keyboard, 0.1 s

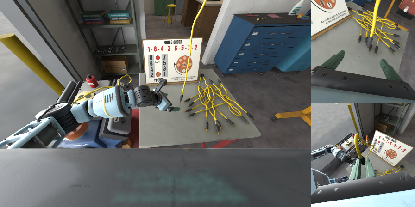R 258 -32 372, -67 64 39, 51 1 86, 14. L 87 449 364, 66 64 39, 50 1 -86, 106. Base. Head 0 52. Camera 1416, 0 79 62, 100 0 0

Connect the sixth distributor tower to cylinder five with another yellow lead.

R> x14 L> d8 f4 w5 x31
